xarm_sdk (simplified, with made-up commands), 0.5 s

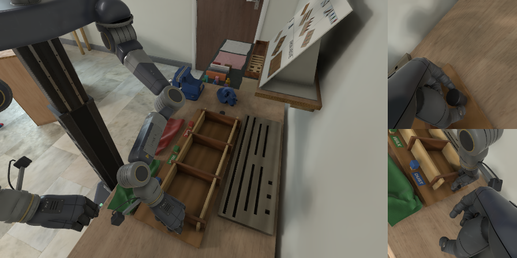R 393 -234 162, 4 4 -100, 67 74 5, 22, tips 15 21 124, 15 73 126, 6 43 74, -10 41 66, -22 39 59. L 572 -88 51, 0 0 -100, -99 -12 0, 18, tips 17 -24 124, 15 -69 125, 7 -45 69, -9 -41 62, -22 -40 56. Base. Camera 738 -192 720, -41 54 -74, 79 62 1
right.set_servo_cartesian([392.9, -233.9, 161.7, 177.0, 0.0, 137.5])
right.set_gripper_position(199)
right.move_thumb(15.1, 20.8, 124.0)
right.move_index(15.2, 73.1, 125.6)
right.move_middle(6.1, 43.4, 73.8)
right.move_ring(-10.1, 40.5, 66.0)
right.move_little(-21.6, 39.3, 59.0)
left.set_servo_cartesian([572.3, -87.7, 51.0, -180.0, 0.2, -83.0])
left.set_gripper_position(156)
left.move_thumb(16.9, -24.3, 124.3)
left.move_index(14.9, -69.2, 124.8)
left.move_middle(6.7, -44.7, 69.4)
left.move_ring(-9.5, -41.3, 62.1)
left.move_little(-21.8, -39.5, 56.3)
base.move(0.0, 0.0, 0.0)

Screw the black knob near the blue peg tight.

right.set_servo_cartesian([393.1, -233.9, 161.6, 177.0, 0.1, 137.5])
right.set_gripper_position(202)
right.move_thumb(15.2, 20.7, 124.0)
right.move_index(15.1, 73.6, 125.5)
right.move_middle(6.0, 43.5, 74.0)
right.move_ring(-10.1, 40.5, 66.1)
right.move_little(-21.4, 39.3, 59.0)
left.set_servo_cartesian([572.6, -87.6, 50.9, -180.0, 0.2, -83.0])
left.set_gripper_position(0)
left.move_thumb(12.1, -40.4, 121.2)
left.move_index(18.5, -52.9, 121.3)
left.move_middle(6.6, -44.8, 69.2)
left.move_ring(-9.5, -41.3, 62.2)
left.move_little(-21.6, -40.0, 55.9)
base.move(0.0, -0.1, 0.0)
